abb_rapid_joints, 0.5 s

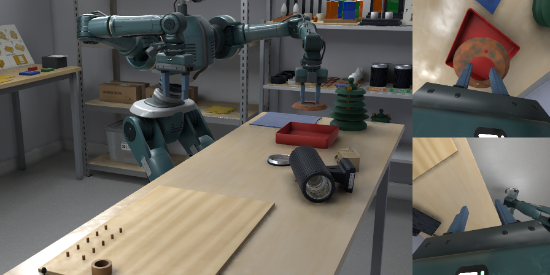R joints 131 67 -124 94 -75 94 103, 444 -408 989, 0 0 -100, -99 -17 0, 61. L joints 101 30 -105 81 101 -83 -1, 534 155 894, -1 0 -100, 76 65 -1, 39. Torso joints 314. Base. Camera 1691 -1503 1311, -69 67 -27, 70 71 -1
T_ROB_R: MoveAbsJ [131.5,66.6,-124.2,93.9,-74.6,93.8,103.5], vmax, fine, tool0;
T_ROB_R: g_MoveTo 60.7;
T_ROB_L: MoveAbsJ [101.1,29.8,-105.0,80.6,101.5,-82.8,-0.6], vmax, fine, tool0;
T_ROB_L: g_MoveTo 39.2;
Set_torso [313.9];
Set_base [0.0,0.0,0.0];

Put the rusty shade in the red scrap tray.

T_ROB_R: MoveAbsJ [131.3,66.7,-124.3,94.1,-74.7,93.5,103.5], vmax, fine, tool0;
T_ROB_L: MoveAbsJ [92.2,28.4,-107.6,79.0,95.6,-74.4,0.2], vmax, fine, tool0;
T_ROB_L: g_MoveTo 43.0;
Set_torso [316.1];
Set_base [0.0,-0.2,0.0];
